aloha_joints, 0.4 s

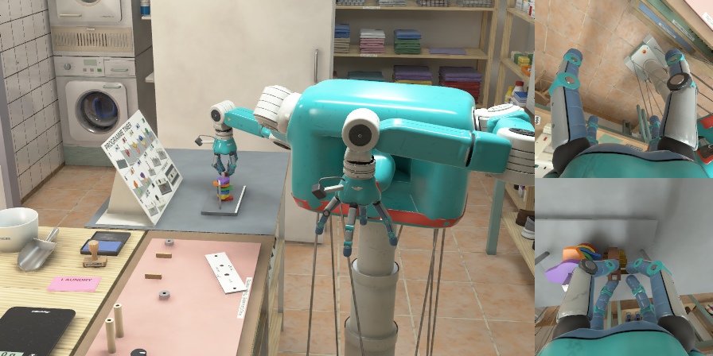R joints -60 13 89 71 -129 91 -80, -415 -599 99, -11 -2 -99, -86 50 8, 18, tips 0 -18 123, 13 0 121, 0 14 121, -20 0 122. L joints 94 29 -66 91 -83 98 -8, 417 23 330, 0 0 -100, 0 -100 0, 126, tips 0 73 123, 73 0 123, 0 -73 123, -73 0 123. Torso joints 585. Base. Camera 1604 251 902, -88 -31 -35, -33 94 0
[1.632, 0.502, -1.152, 1.596, -1.451, 1.702, -0.135, 1.00, 0.000, 0.073, 0.123, 0.073, 0.000, 0.123, 0.000, -0.073, 0.123, -0.073, 0.000, 0.123, -1.052, 0.228, 1.562, 1.232, -2.249, 1.588, -1.400, 0.15, 0.000, -0.018, 0.123, 0.013, 0.000, 0.121, 0.000, 0.014, 0.121, -0.020, 0.000, 0.122, 0.585, 0.000, 0.000, 0.000]

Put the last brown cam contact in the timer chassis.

[1.632, 0.501, -1.152, 1.594, -1.451, 1.702, -0.136, 1.00, 0.000, 0.073, 0.123, 0.073, 0.000, 0.123, 0.000, -0.073, 0.123, -0.073, 0.000, 0.123, -1.046, 0.228, 1.556, 1.226, -2.252, 1.578, -1.400, 0.12, 0.000, -0.014, 0.121, 0.013, 0.000, 0.120, 0.000, 0.014, 0.120, -0.015, 0.001, 0.120, 0.585, 0.000, 0.000, 0.000]
